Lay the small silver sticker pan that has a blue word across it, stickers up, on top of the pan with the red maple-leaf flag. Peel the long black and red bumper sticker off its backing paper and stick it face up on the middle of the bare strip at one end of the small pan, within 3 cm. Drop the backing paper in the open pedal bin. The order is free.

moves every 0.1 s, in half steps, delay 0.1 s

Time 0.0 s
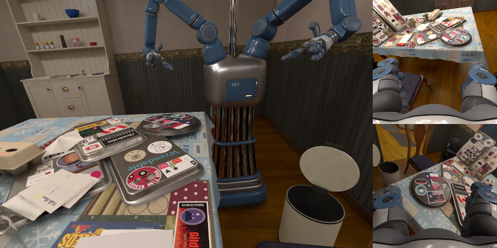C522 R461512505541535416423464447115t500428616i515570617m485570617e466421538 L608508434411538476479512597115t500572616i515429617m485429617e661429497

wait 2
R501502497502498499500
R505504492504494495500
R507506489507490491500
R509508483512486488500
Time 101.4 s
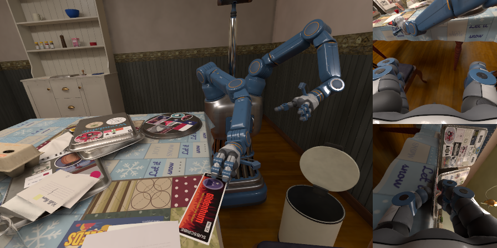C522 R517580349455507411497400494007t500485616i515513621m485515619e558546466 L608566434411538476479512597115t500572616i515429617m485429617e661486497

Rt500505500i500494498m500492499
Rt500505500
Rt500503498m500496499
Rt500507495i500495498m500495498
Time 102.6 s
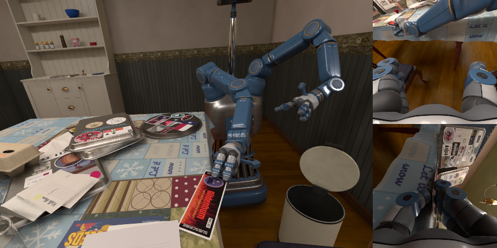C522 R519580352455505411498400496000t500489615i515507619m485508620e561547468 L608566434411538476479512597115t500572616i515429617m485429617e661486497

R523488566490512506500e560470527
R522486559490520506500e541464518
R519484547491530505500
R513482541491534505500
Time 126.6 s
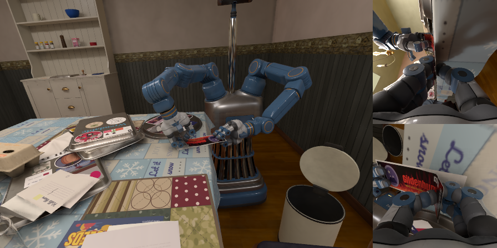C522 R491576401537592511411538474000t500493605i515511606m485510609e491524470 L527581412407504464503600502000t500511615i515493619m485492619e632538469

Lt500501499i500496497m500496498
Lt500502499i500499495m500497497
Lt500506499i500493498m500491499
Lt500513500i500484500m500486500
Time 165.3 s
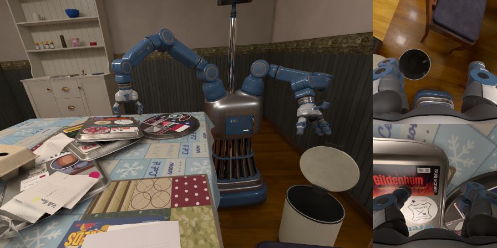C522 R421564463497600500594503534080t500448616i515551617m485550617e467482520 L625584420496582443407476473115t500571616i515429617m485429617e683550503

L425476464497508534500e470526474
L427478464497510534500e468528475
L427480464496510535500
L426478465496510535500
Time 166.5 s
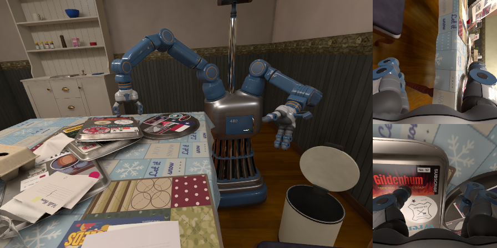C522 R421564463497600500594503534080t500448616i515551617m485550617e467482519 L574573399429547447449414493115t500572616i515429618m485429618e660564487

L425494480496510533500e453512479
L425494480496510533500e445516479
L425492480497508534500e433526482
L425492480497508534500e419532486
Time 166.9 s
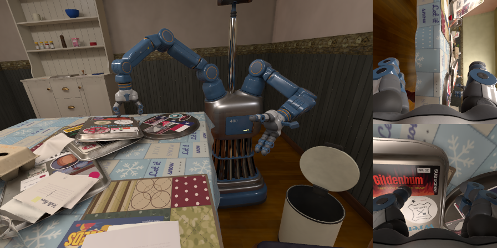C522 R421564463497600500594503534080t500448616i515551617m485550617e467482519 L557572394416526452472404497115t500572616i515429618m485429618e649567482

L428494480496508533500e412532490
L441496484497506525500e425522491
L462498490497504518500e446512492
L481496495499502510500
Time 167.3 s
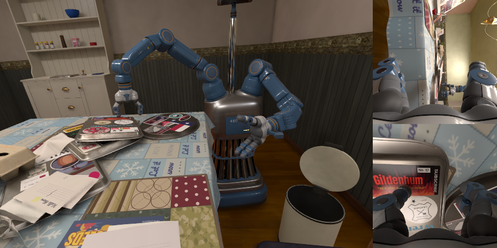C522 R421564463497600500594503534080t500448616i515551617m485550617e467482519 L542571390410504457495400500115t500572616i515429618m485429618e631573479

hold
hold
L501500502
hold
hold
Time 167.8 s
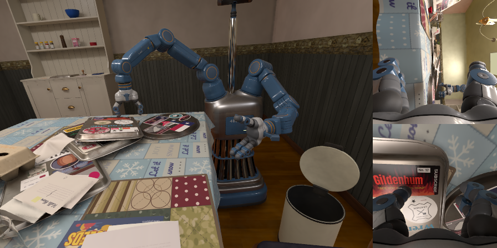C522 R421564463497600500594503534080t500448616i515551617m485550617e467482519 L539570390409500458500400500115t500572616i515429618m485429618e628574479

R500478500501498502500t500505499i500494499m500495499
R500456500500494504500t500510496i500489496
R500444496502490508500t500506498i500494499m500495499
R497444490503486512500t500506497i500494497m500493497
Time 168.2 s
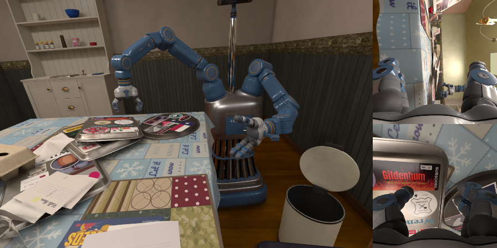C522 R421558463495600500593505537069t500454614i515544615m485547617e469480520 L539570390409500458500400500115t500572616i515429618m485429618e628574479

R491460482503480517500t500502500i500498500m500497500
R489478474505474520500t500506499i500494499m500494499
R486490469507472524500t500501500i500499500m500499500
R486494469505472525500t500504499i500497499m500497499
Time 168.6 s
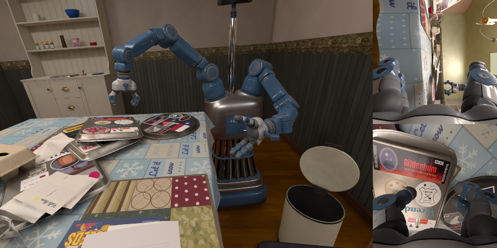C522 R419550458481598502584515552060t500458613i515540614m485542615e472477519 L539570390409500458500400500115t500572616i515429618m485429618e628574479

R487492470504472523500t500499499i500501499m500500498
R486490469504472523500t500501500i500499500m500499500
R487492466505472525500t500504498i500497499m500497499
R488492468507472524500t500499499i500501499m500500499
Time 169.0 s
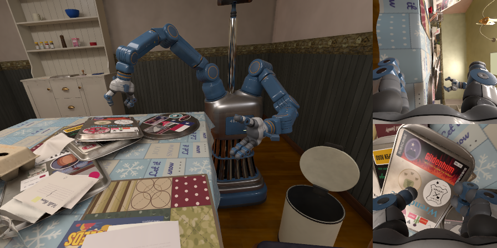C522 R416549451463593500566526570058t500459612i515540614m485540614e474477515 L539570390409500458500400500115t500572616i515429618m485429618e628574479

R487492470506472522500i500502500
R487492470504472523500i500502500
R487492470504472523500
R486492469504472523500
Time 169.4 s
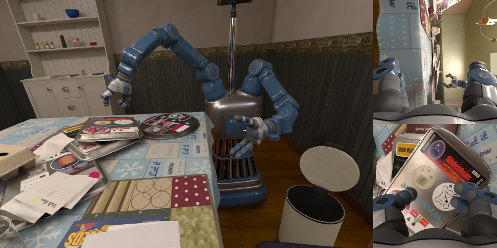C522 R413547444448585494544533584059t500459611i515540613m485540613e475477513 L539570390409500458500400500115t500572616i515429618m485429618e628574479

R486494469504472523500
R487496470505472525500
R487496470505472525500
R487498470504472523500
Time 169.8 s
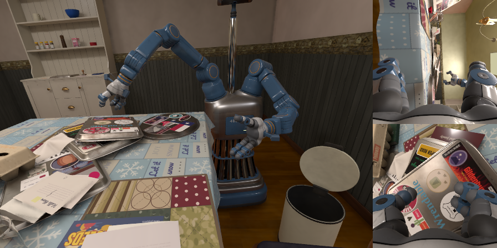C522 R410546437435575485518534592059t500458611i515540613m485540613e476477511 L539570390409500458500400500115t500572616i515429618m485429618e628574479

R486498473504472523500
R486498473504472523500
R488498472504472523500
R487498470504472523500
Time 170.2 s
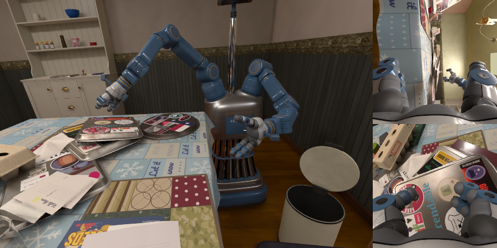C522 R406546430428564473492532595059t500458611i515540613m485540613e476478509 L539570390409500458500400500115t500572616i515429618m485429618e628574479

R485498472505472525500
R485498472504472523500
R485498472504472523500
R486498473504472523500
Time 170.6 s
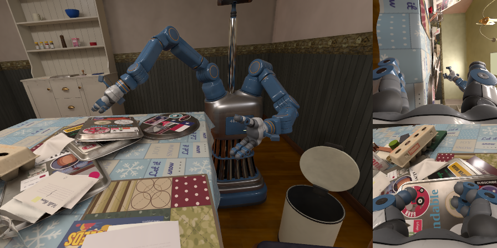C522 R404546425425553461470525592059t500458611i515540613m485540613e475480507 L539571390409500458500400500115t500572616i515429618m485429618e628574479

R488498472504472523500
R486498473504474523500
R487510475505476520500
R490524480503480517500
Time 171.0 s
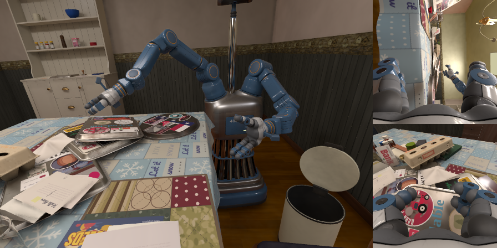C522 R400546418427541445445512583059t500458611i515540613m485540613e472484506 L539570390409500458500400500115t500572616i515429618m485429618e628574479

R496532489501490509500
R498532497e481526500
R500522500
R497512502
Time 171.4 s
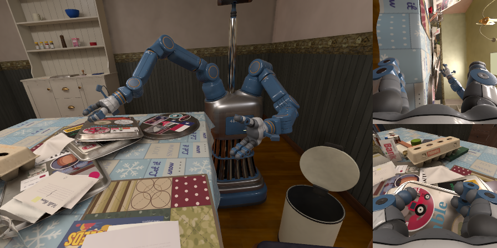C522 R399553415428538441439508579059t500458611i515540613m485540613e468490506 L539570389409500458500400500115t500572616i515429618m485429618e628574479

R500506500500498500500
R500506500
R497508499
R497508499
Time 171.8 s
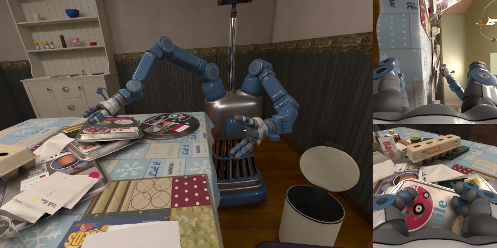C522 R399555415429538441439508579059t500458611i515540613m485540613e467492506 L539570390409500458500400500115t500572616i515429618m485429618e628574479

R500508500
R498508501
R497508499
R497508499
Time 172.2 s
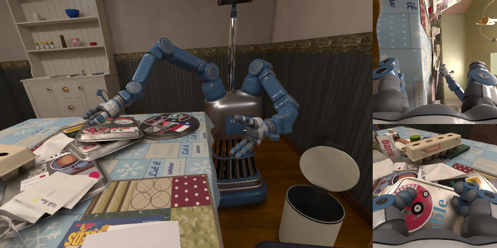C522 R399556415429538441439508579059t500458611i515540613m486540613e466493506 L539570390409500458500400500115t500572616i515429618m485429618e628574479

R499508498
hold
Rm498501500
R498502501m497501500
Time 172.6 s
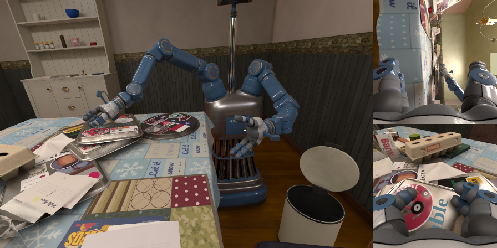C522 R398558415429537441439508579059t500458611i515540613m487540613e466495505 L539570390409500458500400500115t500572616i515429618m485429618e628574479

hold
Rm497501501
Rm496501501
hold
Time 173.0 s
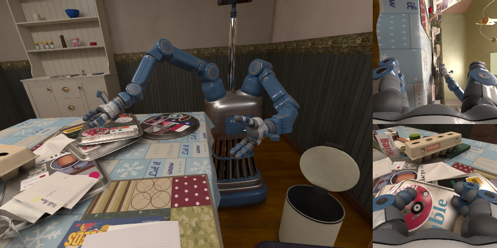C522 R398558415429537441439508579059t500458611i515540613m486540613e465495505 L539570390409500458500400500115t500572616i515429618m485429618e628574479

R500502500m496502500
R500506500m497502500
R501510502
R501510502
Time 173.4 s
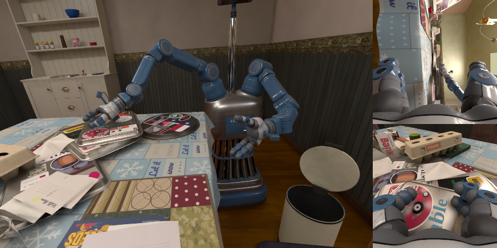C522 R398558415429537441439508579059t500458611i515540613m485541613e465495505 L539570390409500458500400500115t500572616i515429618m485429618e628574479

R503508501
R505506501m495502500
R509506504
R512504504
